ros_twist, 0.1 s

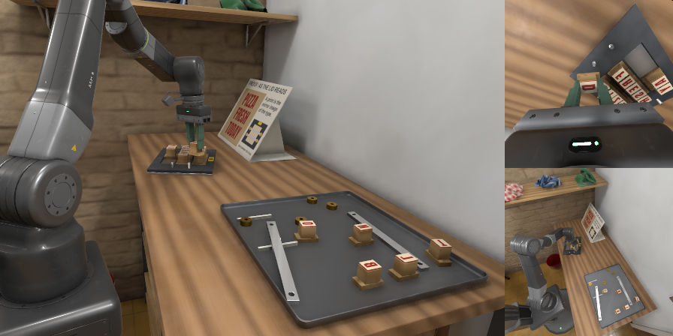R 497 312 93, 6 -5 -100, -32 94 -6, 29. Base. Camera 78 -677 365, 51 80 -31, 85 -52 5

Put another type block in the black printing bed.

twist: {linear: {x: -0.048, y: 0.167, z: 0.002}, angular: {x: -0.03, y: 0.08, z: 1.25}}
gripper: {position: 0.000}
cmd_vel: {linear: {x: 0.000, y: 0.000}, angular: {z: 0.00}}
